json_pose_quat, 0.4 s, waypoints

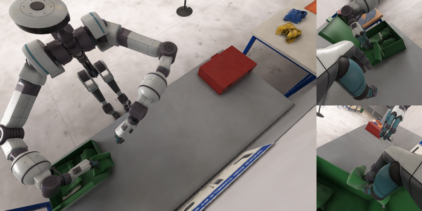R 685 -323 962, 0 23 -97, 1 97 23, 2, tips 20 40 153, 30 61 155, 9 63 155. L 672 -46 1045, 1 -11 -99, -10 99 -11, 48, tips 22 -23 153, 30 -92 155, 6 -92 154. Base. Camera 1030 35 1988, -38 20 -90, 59 80 -7
{"right": {"position": [0.685, -0.323, 0.962], "rotation": [0.002, -0.005, -0.993, -0.114], "gripper": 0.002, "thumb": [0.020, 0.040, 0.153], "index": [0.030, 0.061, 0.155], "middle": [0.009, 0.063, 0.155]}, "left": {"position": [0.672, -0.046, 1.045], "rotation": [0.003, -0.051, 0.997, -0.057], "gripper": 0.048, "thumb": [0.022, -0.023, 0.153], "index": [0.030, -0.092, 0.155], "middle": [0.006, -0.092, 0.154]}, "base": [0.000, 0.000, 0.000]}

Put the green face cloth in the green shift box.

{"right": {"position": [0.685, -0.386, 0.908], "rotation": [0.000, -0.004, -0.985, -0.172], "gripper": 0.000, "thumb": [0.025, 0.074, 0.140], "index": [0.028, 0.040, 0.144], "middle": [0.007, 0.051, 0.149]}, "left": {"position": [0.667, -0.111, 1.060], "rotation": [0.004, -0.028, 1.000, -0.014], "gripper": 0.049, "thumb": [0.021, -0.023, 0.153], "index": [0.030, -0.093, 0.155]}}
